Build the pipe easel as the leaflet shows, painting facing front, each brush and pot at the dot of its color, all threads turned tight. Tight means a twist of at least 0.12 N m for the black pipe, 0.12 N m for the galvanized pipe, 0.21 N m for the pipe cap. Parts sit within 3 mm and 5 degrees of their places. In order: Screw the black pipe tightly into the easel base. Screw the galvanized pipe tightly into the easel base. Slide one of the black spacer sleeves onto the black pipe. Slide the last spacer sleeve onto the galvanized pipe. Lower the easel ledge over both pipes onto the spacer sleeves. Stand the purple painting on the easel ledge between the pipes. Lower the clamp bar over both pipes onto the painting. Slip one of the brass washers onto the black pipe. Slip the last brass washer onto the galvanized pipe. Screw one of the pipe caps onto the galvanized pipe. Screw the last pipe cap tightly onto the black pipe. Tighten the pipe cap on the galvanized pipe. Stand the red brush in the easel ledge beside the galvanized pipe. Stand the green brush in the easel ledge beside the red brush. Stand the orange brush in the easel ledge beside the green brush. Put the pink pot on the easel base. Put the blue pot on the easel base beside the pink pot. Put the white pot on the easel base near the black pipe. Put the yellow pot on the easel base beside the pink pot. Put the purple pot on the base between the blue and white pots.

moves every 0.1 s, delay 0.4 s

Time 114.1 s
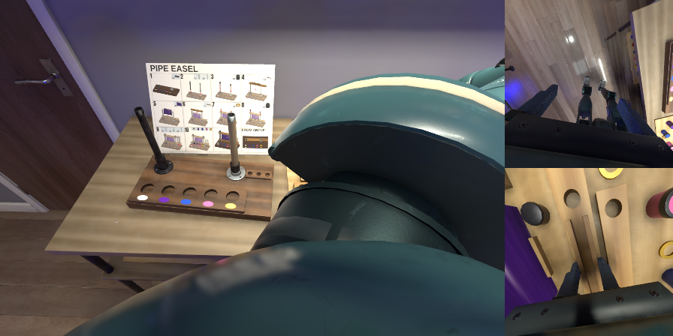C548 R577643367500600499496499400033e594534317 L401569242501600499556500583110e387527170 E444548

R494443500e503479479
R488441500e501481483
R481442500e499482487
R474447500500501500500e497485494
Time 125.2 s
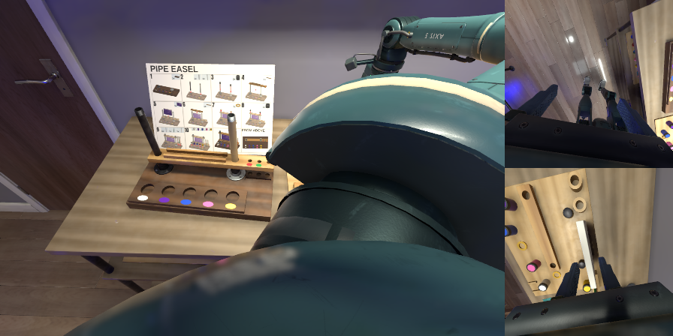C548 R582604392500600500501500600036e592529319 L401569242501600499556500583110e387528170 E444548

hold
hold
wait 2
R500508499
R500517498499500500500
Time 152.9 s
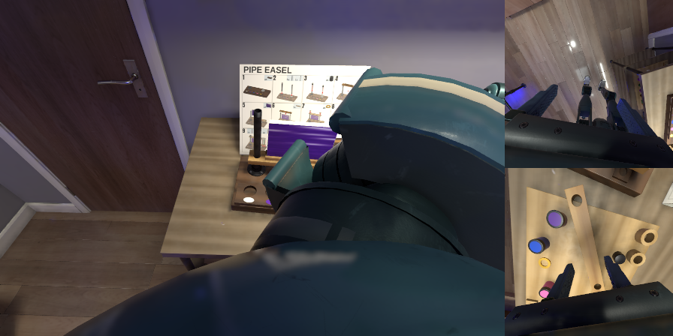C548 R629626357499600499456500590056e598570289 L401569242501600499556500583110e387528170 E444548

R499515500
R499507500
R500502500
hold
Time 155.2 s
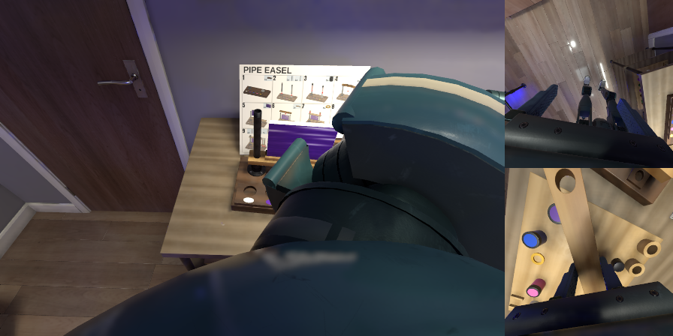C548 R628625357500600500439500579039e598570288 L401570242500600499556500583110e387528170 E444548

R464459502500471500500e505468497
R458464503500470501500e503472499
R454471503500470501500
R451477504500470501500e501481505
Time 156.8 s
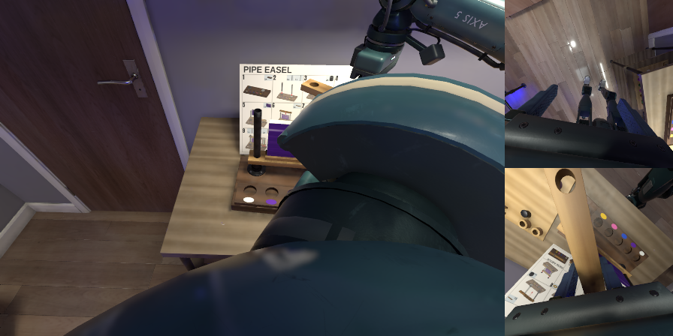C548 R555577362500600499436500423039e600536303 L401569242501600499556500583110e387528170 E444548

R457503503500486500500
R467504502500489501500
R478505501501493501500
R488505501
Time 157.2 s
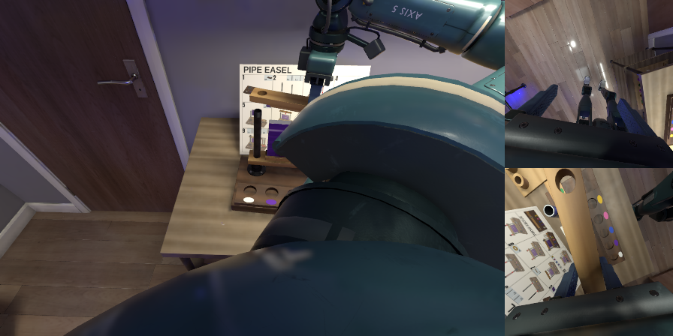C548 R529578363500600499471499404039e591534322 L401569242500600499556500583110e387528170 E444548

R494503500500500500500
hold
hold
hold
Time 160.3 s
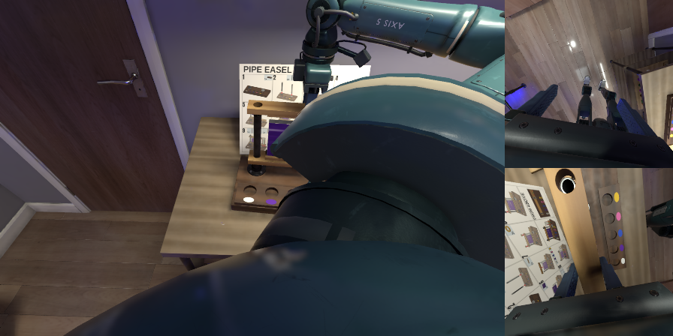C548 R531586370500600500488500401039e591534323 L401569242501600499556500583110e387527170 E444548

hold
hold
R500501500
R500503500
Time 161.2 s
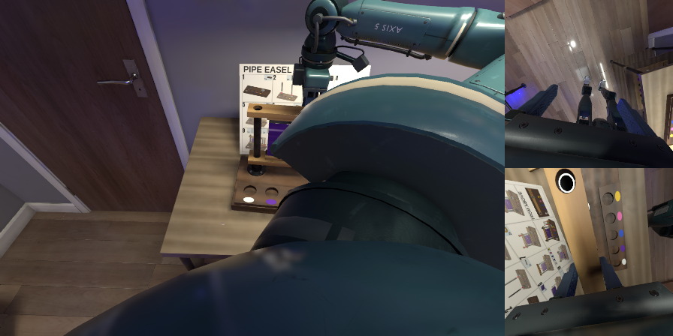C548 R531589370500600500488500401039e591533323 L401569242501600499556500583110e387527170 E444548

R500505500
R500505500
R500504500
R500503499
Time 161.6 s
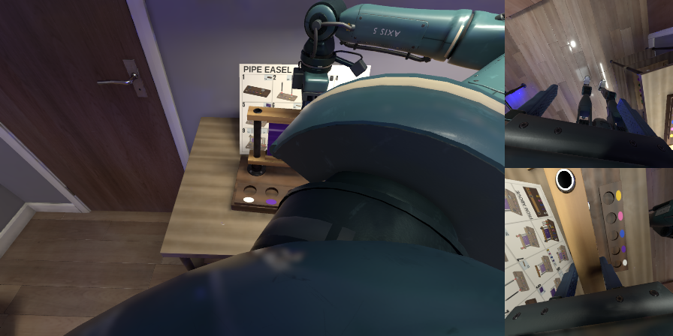C548 R531591370500600500488500401039e591533323 L401569242501600499556500583110e387527170 E444548

hold
R500500500
hold
hold
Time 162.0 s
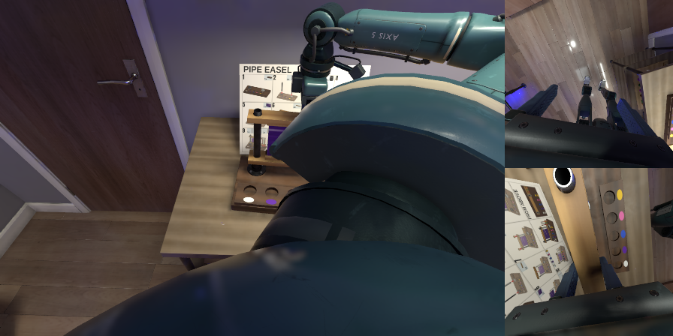C548 R531593370500600500488500401039e590533323 L401569242501600499556500583110e387527170 E444548

R500500500500500500514
hold
hold
hold
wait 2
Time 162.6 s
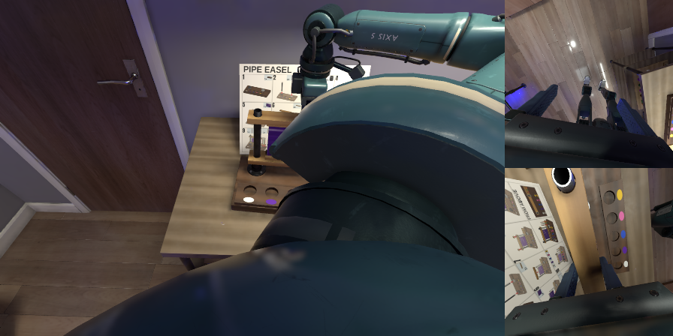C548 R531593370500600500488500401041e590533323 L401569242501600499556500583110e387527170 E444548

R500493500
R500485500
R500479500e499502501
R500475501e499503502
R499476501e499504503
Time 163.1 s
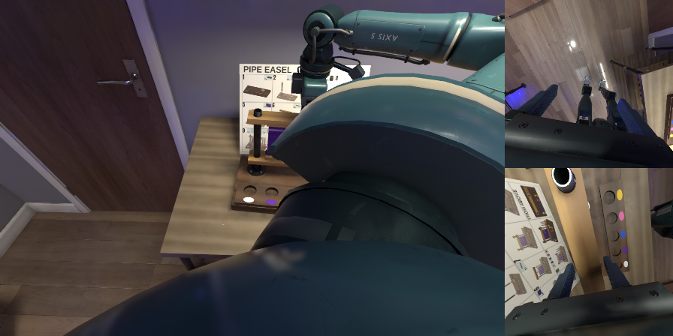C548 R531593370500600500488500401053e590533323 L401569242501600499556500583110e387527170 E444548

R499479500e499500502
R500485500e499501502
R500490500e500502501
R500496500e499500501
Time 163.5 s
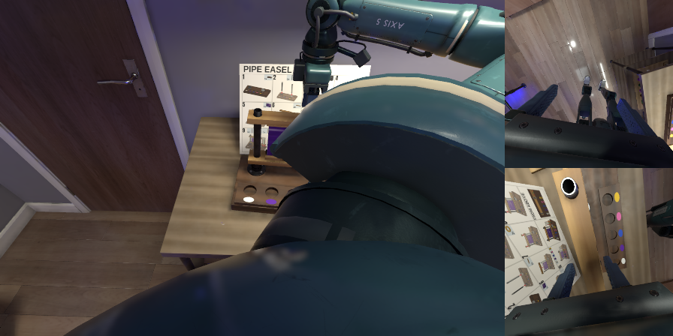C548 R531585370500600500488500401053e590534323 L401569242501600499556500583110e387527170 E444548

hold
hold
hold
B498499500
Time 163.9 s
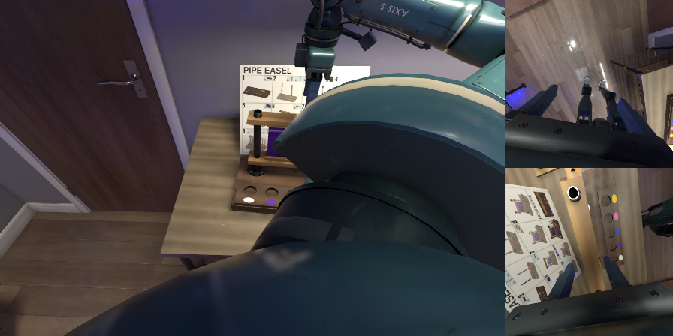C548 R531578370500600500488500401053e590535324 L401570242501600499556500583110e387528170 E444548

B491495500
B482489500
B472482500
B463477500
B456473500
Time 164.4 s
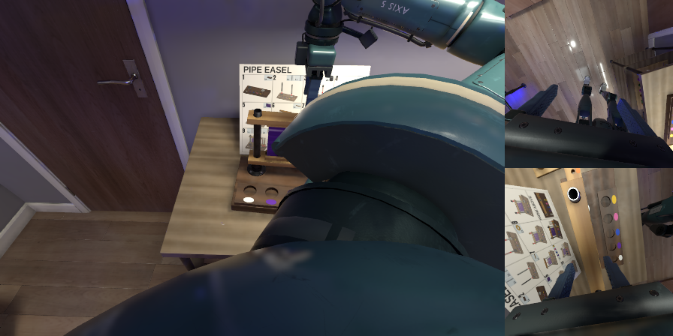C548 R531577370500600500488500401053e590534324 L401569242501600499556500583110e387528170 E444548

B451470500
B448468501
B446466501
B446467500
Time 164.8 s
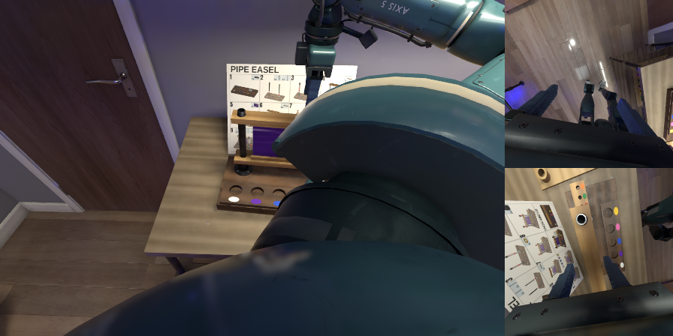C548 R531578370500600500488500401053e590534324 L402569242501600499556500583110e387528170 E444548

B447468500
R499499500 B449469500
B454471500
B461476500
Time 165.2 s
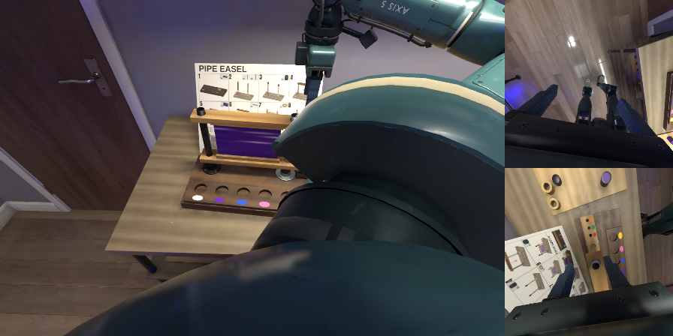C548 R531578370500600500488500401053e590534324 L401569242501600499556500583110e387528170 E444548

B469481500
B477486500
B487492500
hold
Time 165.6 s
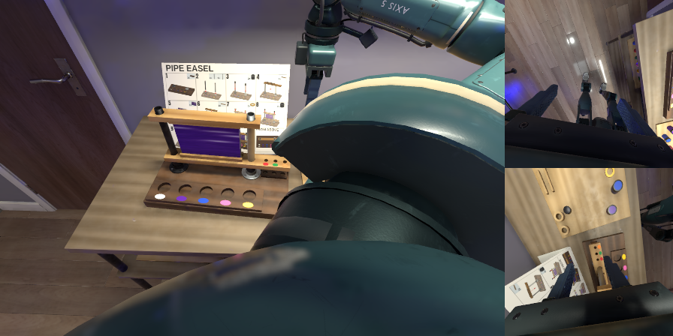C548 R531577370500600500488500401053e589535324 L401569242500600499556500583110e386528170 E444548

hold
hold
hold
hold
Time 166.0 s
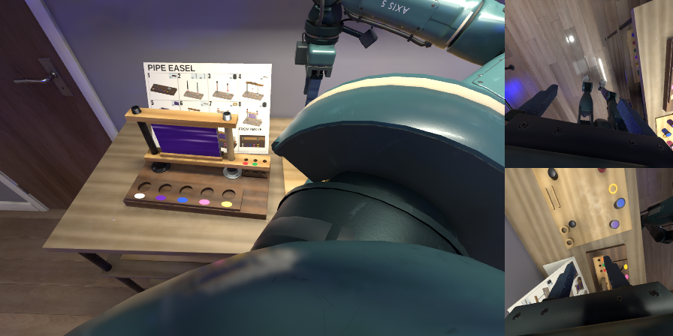C548 R531577370500600500488500401053e589535324 L401569242500600499556500583110e386528170 E444548

hold
hold
hold
hold
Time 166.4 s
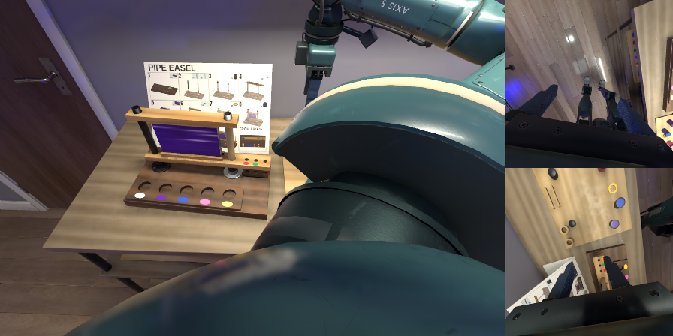C548 R531577370500600500488500401053e590534324 L401569242501600499556500583110e387528170 E444548

R506507494500500500497
R512516487500501500500
R520527479500502500500
R526535473500503500500
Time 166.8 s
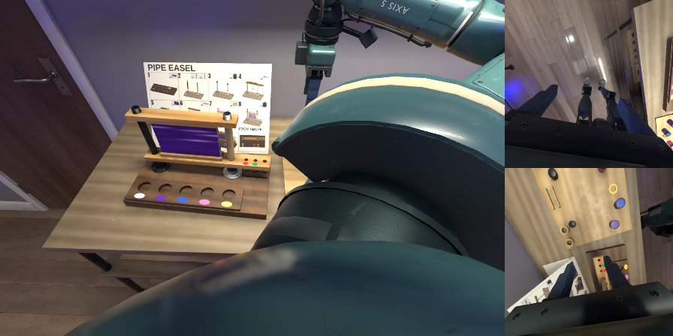C548 R531577370500600500488500401053e590535324 L401569242501600499556500583110e387528170 E444548

R529539469500504500500e518500458
R530541468500504501500
R530541468500505501500
R530540468500505500500
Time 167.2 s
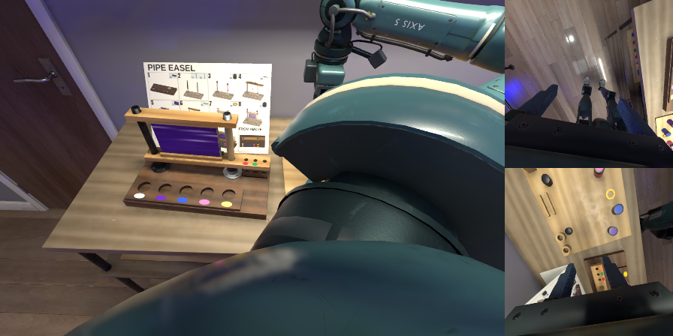C548 R538586363501600500486500401050e594533317 L401569242501600499556500583110e387528170 E444548

R530542469500504500500
R529542470500504500500e500481476
R527540472500504500500e495469492
R525537475500504500500e493471505
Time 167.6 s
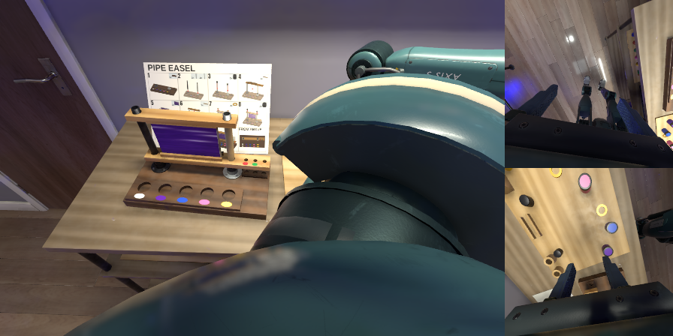C548 R551605349500600500479500402050e601533297 L401569242501600499556500583110e387528170 E444548

R520533480500503500500e493480514
R514528485500502500500e494488519
R509521491e495495519
R504513496e497499514
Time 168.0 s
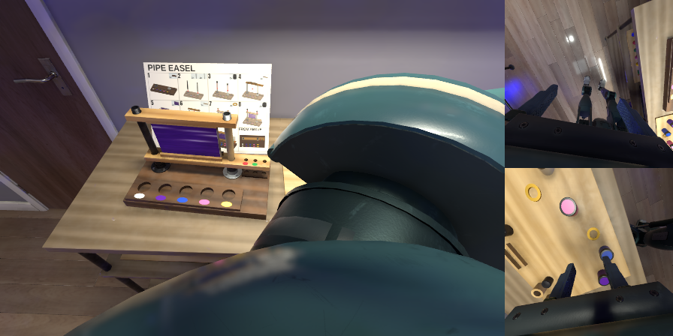C548 R564624336500600500474500404050e601525287 L401569242501600499556500583110e387528170 E444548

R501506499
R500502500
hold
hold
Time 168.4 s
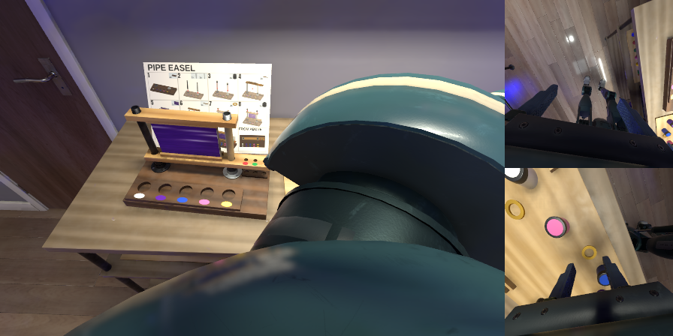C548 R569635330500600500471500404050e599519294 L401569242501600499556500583110e387528170 E444548

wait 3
R500509500e498502512
R499518500e496506523
R499523501e496509525
R500523500e495512524
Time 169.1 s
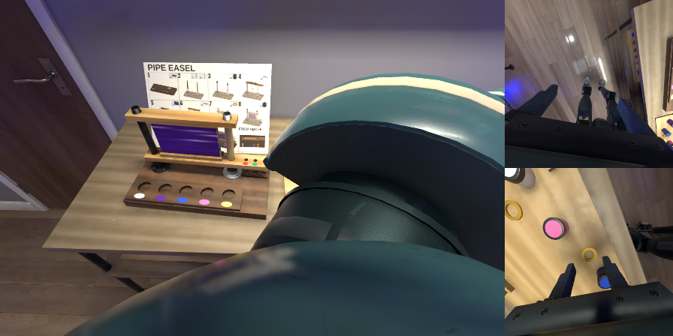C548 R569636330500600500471500404050e599520296 L401569242501600499556500583110e387528170 E444548

R500518500e496511518
R500511500e499509508
R500506500
hold
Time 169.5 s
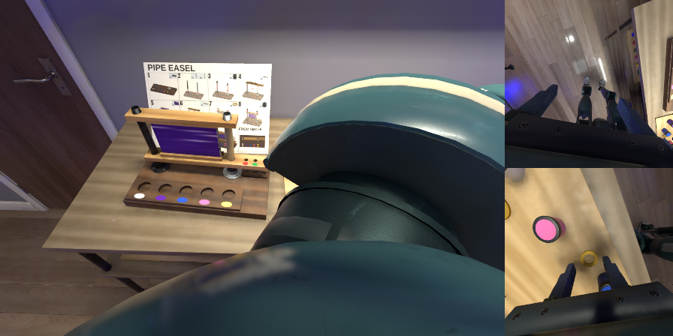C548 R569644330500600500471500404050e597522303 L401569242501600499556500583110e387528170 E444548

hold
hold
R500499500500500499460
R500500500500500499460
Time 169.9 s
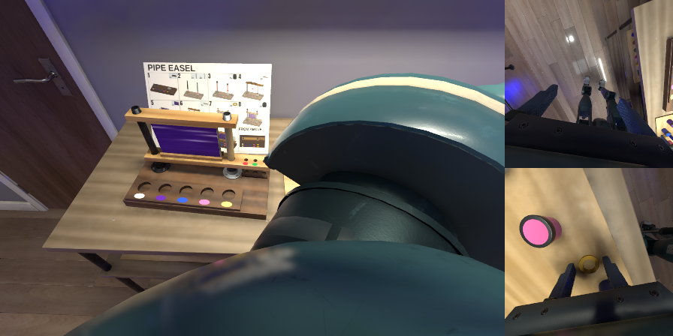C548 R569648330500600500472500404050e597526308 L401569242500600499556500583110e387528170 E444548

R500500500500500500460
R501500500500500500460
hold
R500500500
hold
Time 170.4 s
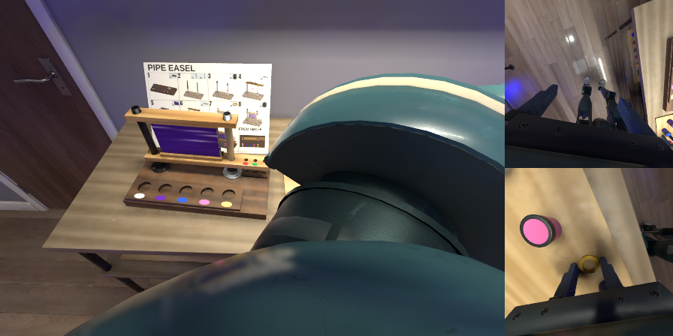C548 R569648330501600500472500404036e597526308 L401569242501600499556500583110e387528170 E444548

hold
R500489500
R498478500
R485469500
R469465500
R456468501e499494497
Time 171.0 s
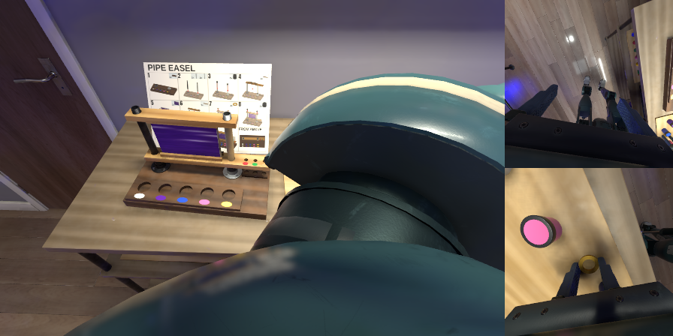C548 R569648330501600500472500404034e597526308 L401569242501600499556500583110e387528170 E444548

R449473502e500506506
R446474504e498511516
R446475505e494517525
R445476507
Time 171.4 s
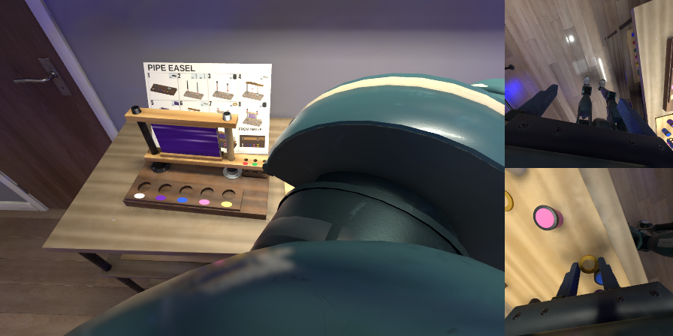C548 R562636330501600500471500404034e596518304 L401569242500600499556500583110e387528170 E444548

R445476509
R446477510
R447477511500503500500
R447478513500511500500
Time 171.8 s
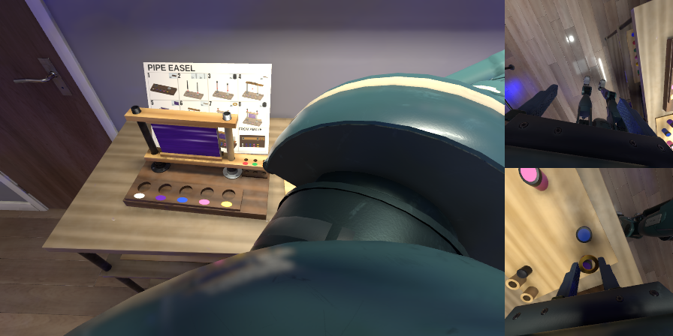C548 R539623332501600500471501404034e595522311 L401569242500600499556500583110e387528170 E444548

R447478514500520500500
R447478515500529501500
R448479517500536501500
R449479518500542500500
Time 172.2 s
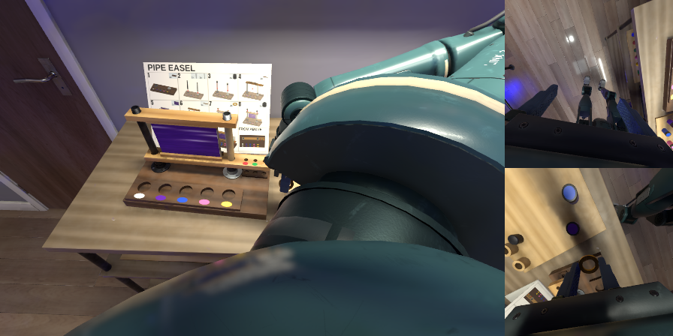C548 R515612336501600500469501405034e586532329 L401569242500600499556500583110e387528170 E444548

R451481518501543500500
R453482519501544500500e453505520
R454482519500545500500e454502515
R454481520501545500500e454501512
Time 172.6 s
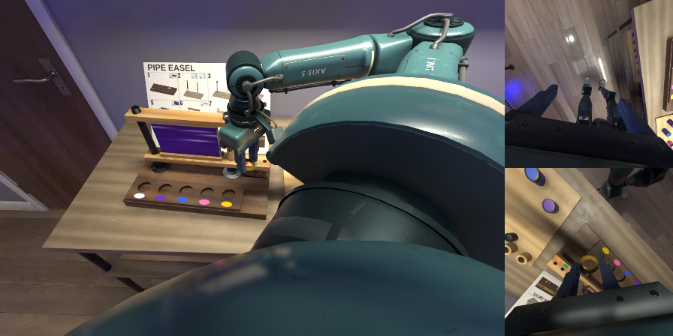C548 R491602343500600499433500426034e567542347 L401569242500600499556500583110e387528170 E444548

R455483520500545500500e454502508
R455483522501544500500e455500505
R454483524501544500500e453497502
R453482525501543500500e451493499
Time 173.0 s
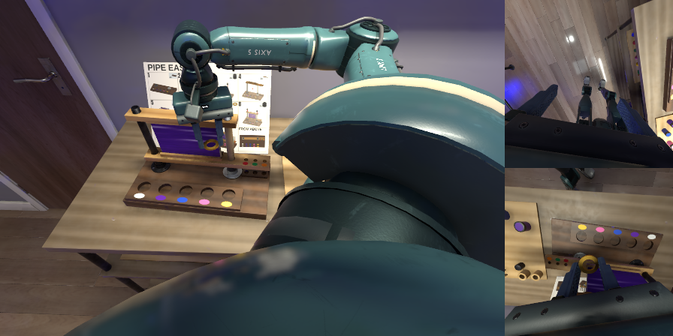C548 R470593351500600499401500484034e545546356 L401569242500600499556500583110e387528170 E444548

R452483526501541501500
R454484526501537501500
R457486524501530500500
R464494520501519500500
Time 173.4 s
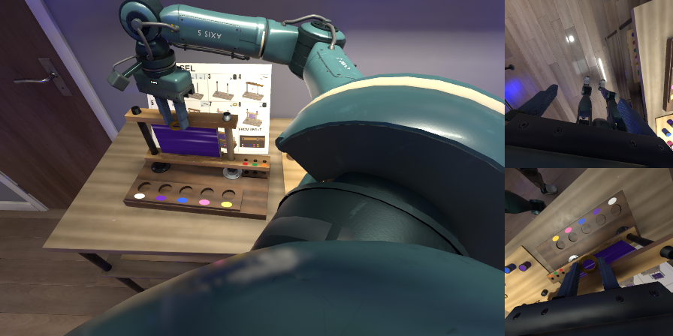C548 R450586361501600499413501550034e524546359 L401570242500600499556500583110e387528170 E444548

R473502516501509501500
R485508511501503501500
R494510506
R498507503501500500500
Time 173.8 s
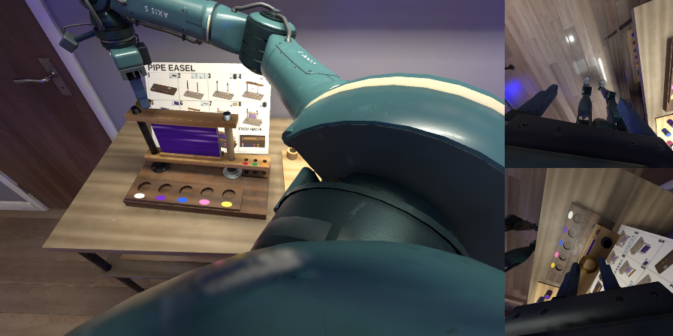C548 R430578371501600499452501588034e501541355 L401569242500600499556500583110e387528170 E444548

hold
hold
hold
hold
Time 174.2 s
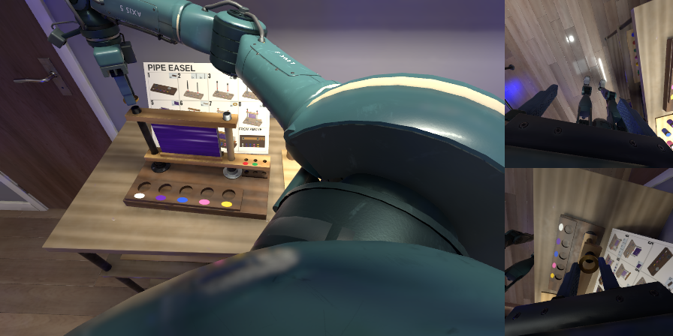C548 R422580376500600500460500592034e492540351 L401569242500600499556500583110e387528170 E444548

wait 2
R500502500
R501504500
R501505500
R501505500
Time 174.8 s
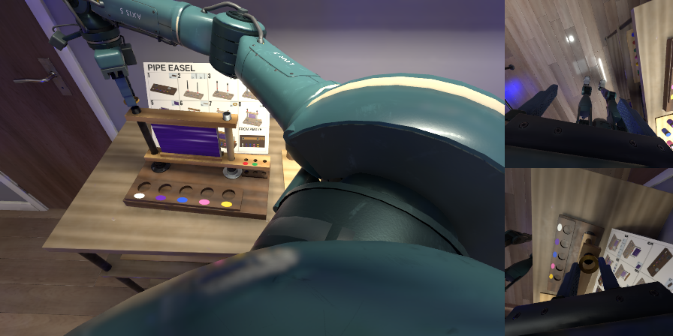C548 R422581376500600500460500592034e492540351 L401569242501600499556500583110e387528170 E444548

R500505499500500501500
R500505499
R500504500
R500505500
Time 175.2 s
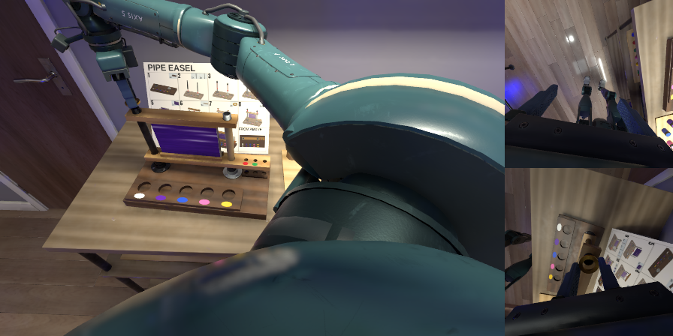C548 R422582376500600500460500592034e492541351 L401569242501600499556500583110e387528170 E444548

R500505500
R500505500
R500505500
R500505500
